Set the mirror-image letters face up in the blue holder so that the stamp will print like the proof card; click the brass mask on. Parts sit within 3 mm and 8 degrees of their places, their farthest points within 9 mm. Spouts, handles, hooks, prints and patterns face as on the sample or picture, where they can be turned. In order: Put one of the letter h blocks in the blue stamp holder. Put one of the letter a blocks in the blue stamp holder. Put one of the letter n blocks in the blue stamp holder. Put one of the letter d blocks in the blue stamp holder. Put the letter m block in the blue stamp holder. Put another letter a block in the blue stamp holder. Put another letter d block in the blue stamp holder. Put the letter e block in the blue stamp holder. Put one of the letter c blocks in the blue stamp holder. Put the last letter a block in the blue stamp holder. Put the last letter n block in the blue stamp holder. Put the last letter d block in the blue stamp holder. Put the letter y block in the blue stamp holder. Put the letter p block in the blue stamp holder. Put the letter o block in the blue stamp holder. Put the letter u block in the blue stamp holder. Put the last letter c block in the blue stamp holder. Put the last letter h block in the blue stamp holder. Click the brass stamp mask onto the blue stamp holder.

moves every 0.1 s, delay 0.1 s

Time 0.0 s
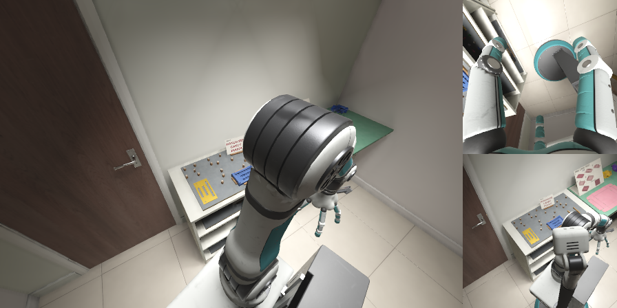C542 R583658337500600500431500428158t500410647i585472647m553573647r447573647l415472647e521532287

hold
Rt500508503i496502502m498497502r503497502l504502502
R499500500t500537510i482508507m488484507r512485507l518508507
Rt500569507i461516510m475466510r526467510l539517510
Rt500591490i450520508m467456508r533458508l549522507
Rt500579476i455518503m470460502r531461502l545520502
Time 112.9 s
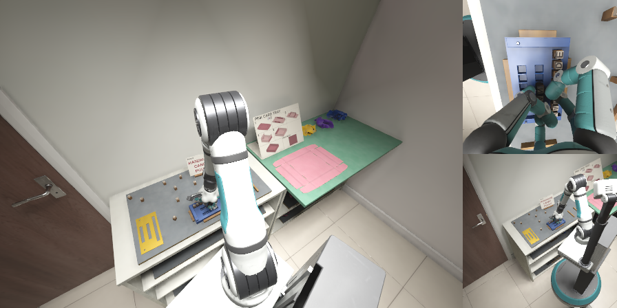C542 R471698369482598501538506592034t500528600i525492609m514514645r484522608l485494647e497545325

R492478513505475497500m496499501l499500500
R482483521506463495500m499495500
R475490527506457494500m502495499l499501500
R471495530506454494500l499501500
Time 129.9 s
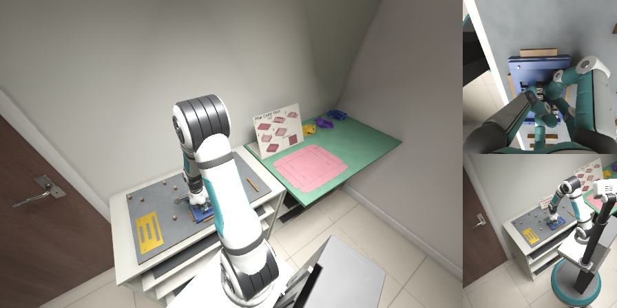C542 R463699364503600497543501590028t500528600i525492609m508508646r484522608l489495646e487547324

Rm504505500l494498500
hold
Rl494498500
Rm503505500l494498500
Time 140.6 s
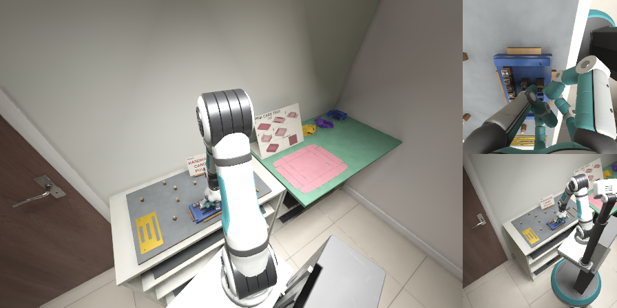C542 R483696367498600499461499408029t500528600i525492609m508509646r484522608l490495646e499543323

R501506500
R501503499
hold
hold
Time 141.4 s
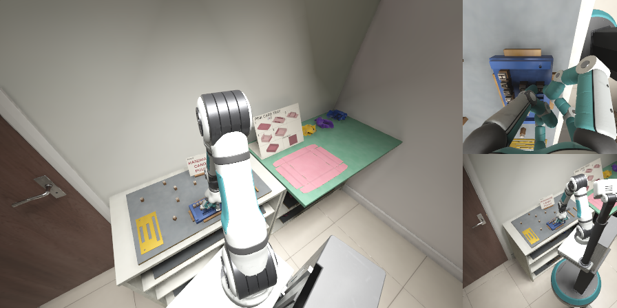C542 R483698367498600499461499408029t500528600i525492609m509510646r484522608l490495646e498544325

hold
Rm504505500l494498500
Rm501502500l494498500
Rl494498500
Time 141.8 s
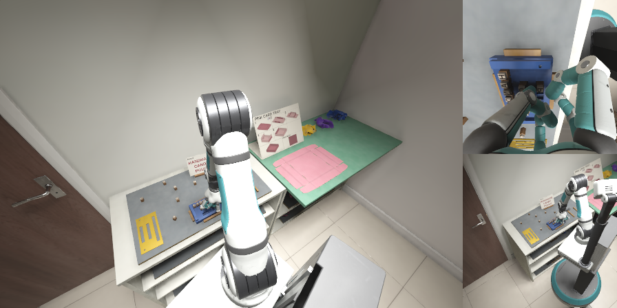C542 R483698367498600499461499408034t500528600i525492609m513515646r484522608l485494644e498544325

R500500500m499499500l492498501
Rl491497503
Rl491497504
Rl495497504
Rl498497503
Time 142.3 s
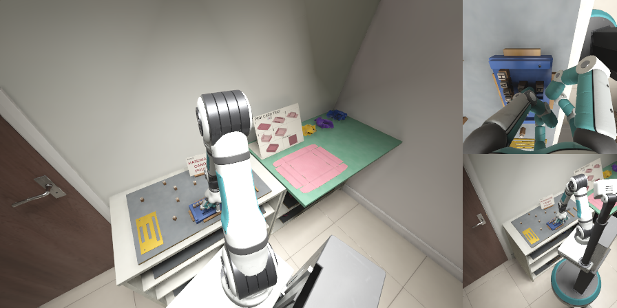C542 R483698367498600499461499408033t500528600i525492609m512514646r484522608l483494643e498544325

Rl500497502
Rl501497502
hold
Rl498497503
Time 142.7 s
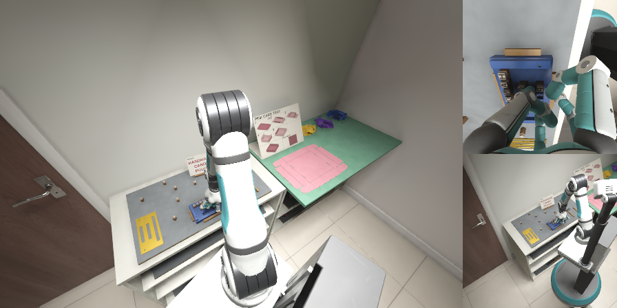C542 R483698367498600500461499408033t500528600i525492609m512514646r484522608l486493645e498544325

Rl494498504
Rl490498504
Rl489499503
Rl491500502
Rl491501501
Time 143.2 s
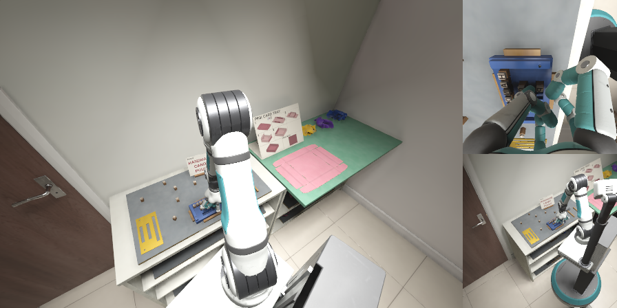C542 R483698367498600500461499408033t500528600i525492609m512514646r484522608l484494645e498544325

Rl491500501
Rl491498502
R500498501l491495504
R499489501l494492504
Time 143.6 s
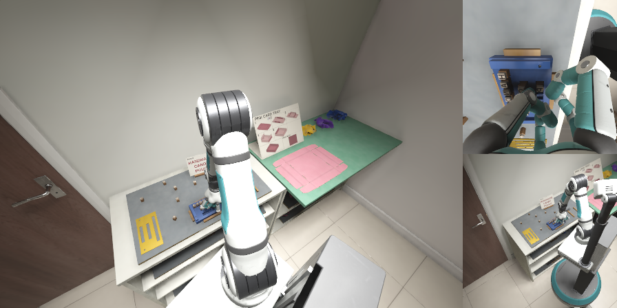C542 R483698367498600499461499408033t500528600i525492609m512514646r484522608l481496644e498544324

R496480503l499491503
R481477510500498500500l503492502
R463480519500497500500m499500501l504502500
R450488526500496500500l503506499
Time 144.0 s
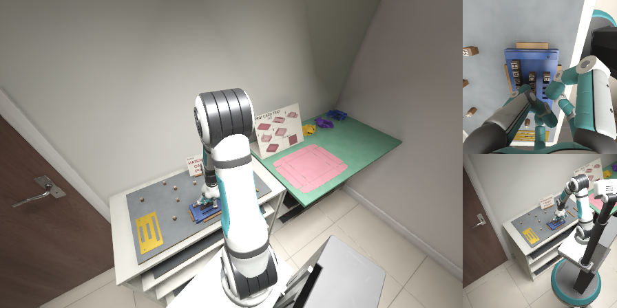C542 R474689372498600500463499407033t500528600i525492609m512514646r484522608l481487648e497542320

R444496529500496500500l502507499
R443499530500495500500m499500500
R443500530500495500500
R444499530500496500500
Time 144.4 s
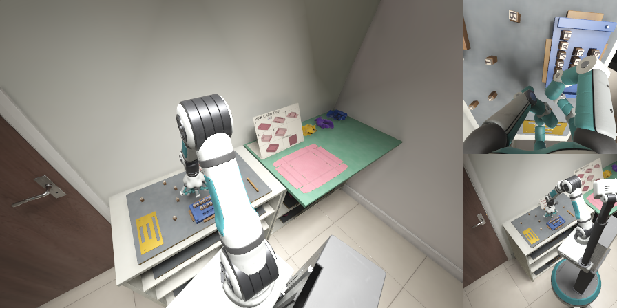C542 R453689383499600499469499405033t500528600i525492609m511514647r484522608l482494647e489547325

R444500530500496500500
R445504529501495500500
R449510527501496500500
R464519519501497501500
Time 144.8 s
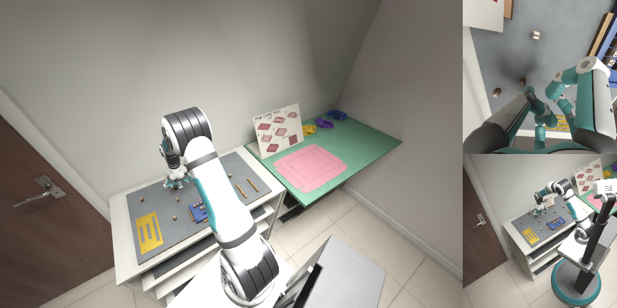C542 R427691397501600499475500403033t500528600i525492609m511514646r484522608l482494647e473562334

R481526510500497501500
R493523504
R499516501
R501507499
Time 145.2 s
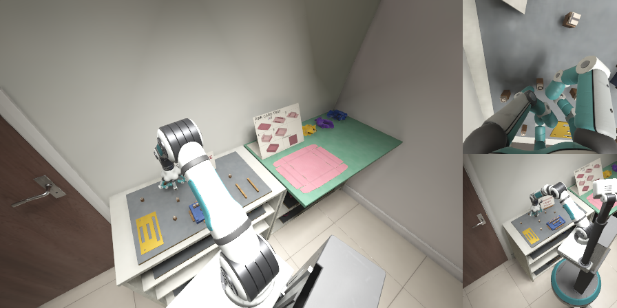C542 R421700399500600499478499402033t500528600i525492609m511514646r484522608l482494647e468571339

R502502499
hold
hold
hold
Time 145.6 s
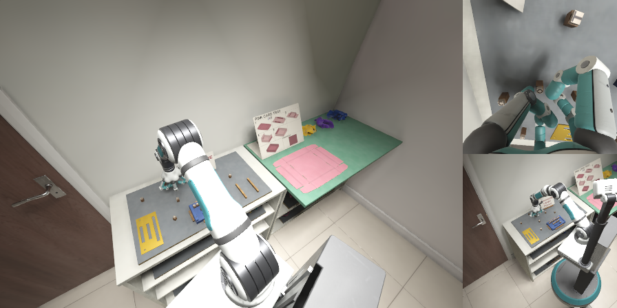C542 R421701399500600499478499402033t500528600i525492609m511514646r484522608l483494647e468571339

Rm495494498l507503498
hold
Rm495494498l508503498
Rm495493497l508503497
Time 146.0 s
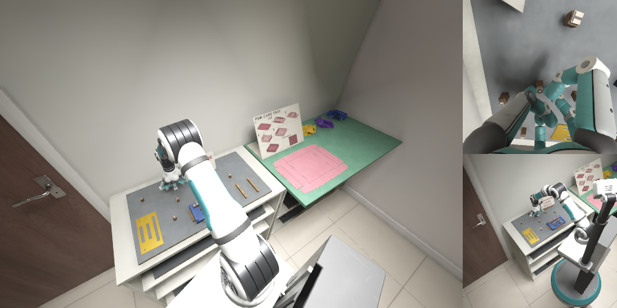C542 R422701399500600499478499402029t500528600i525492609m507510646r484522608l487496646e468571339

Rm495493497l508503497
Rm494493496l508504497
Rl508504496
hold
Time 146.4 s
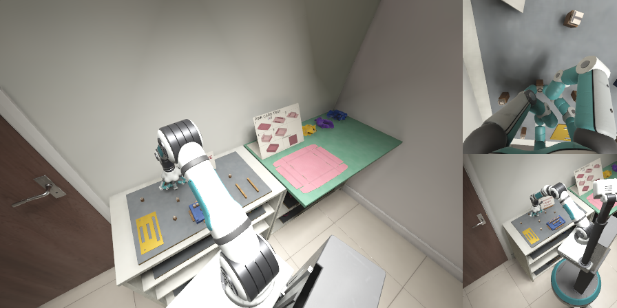C542 R422701399500600499478499402028t500528600i525492609m508509646r484522608l489495646e468571339

hold
R501488500
R503476498501501500500
R515466491501503500500
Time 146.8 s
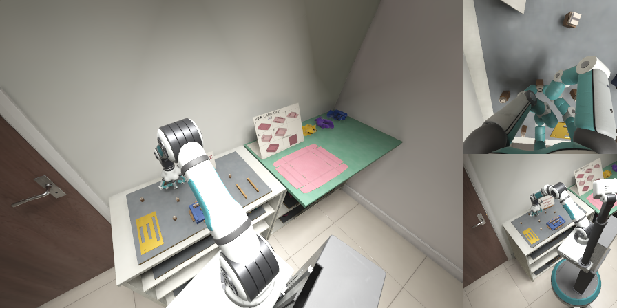C542 R422696399500600500477500403028t500528600i525492609m508509646r484522608l489495646e470568337

R530465482500504500500
R545476474500505500500
R554490468500505500500
R558498465499505499500
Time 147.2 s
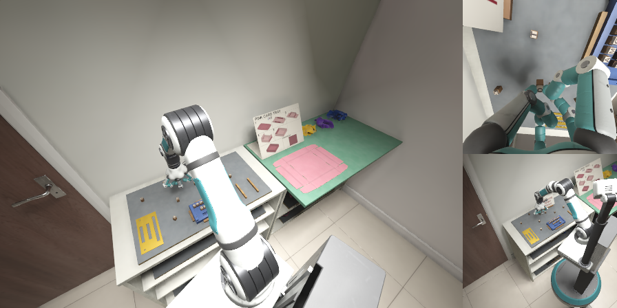C542 R436687391500600501472501404028t500528600i525492609m508509646r484522608l489495646e477556331

R559499464499505499500
R559500464500505500500
R558500465500505500500
R554500467500505499500
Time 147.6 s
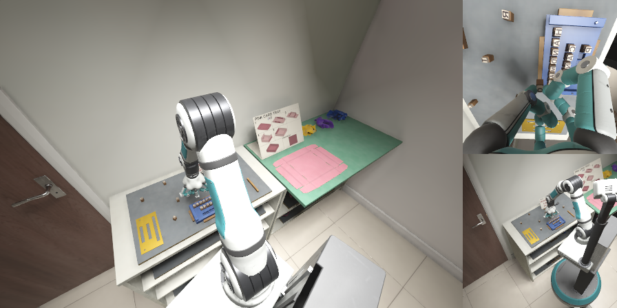C542 R463687374499600501464500407028t500528600i525492609m508509646r484522608l489495646e493543319

R548502471500504499500
R534506479500503499500
R520509488
R509507495499501499500
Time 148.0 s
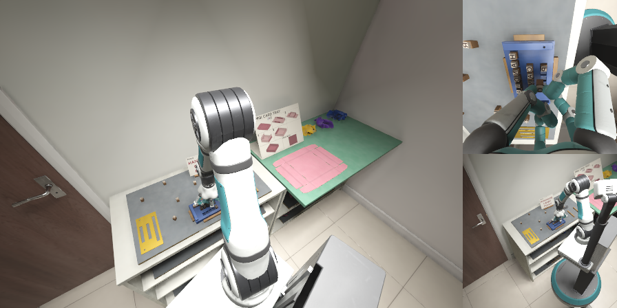C542 R478689365500600501459501409028t500528600i525492609m508509646r484522608l489495646e498539316

hold
hold
hold
hold
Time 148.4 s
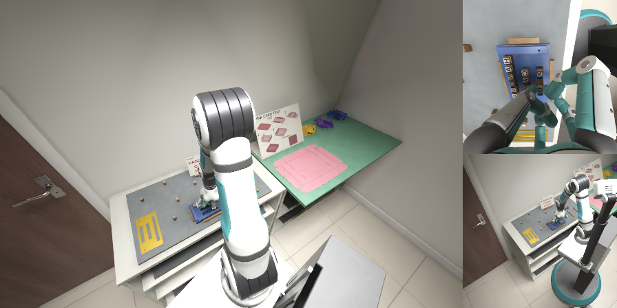C542 R479690365501600500459500409028t500528600i525492609m508509646r484522608l489495646e498540316

hold
hold
R501506499501500502500
R501512499501500503500
R502513499501500502500
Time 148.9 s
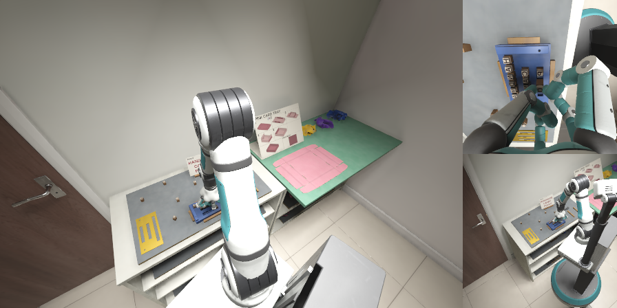C542 R479692365499600501459500409028t500528600i525492609m508509646r484522608l489495646e498541318

R501511500
R500509500
R500507500
R501506499
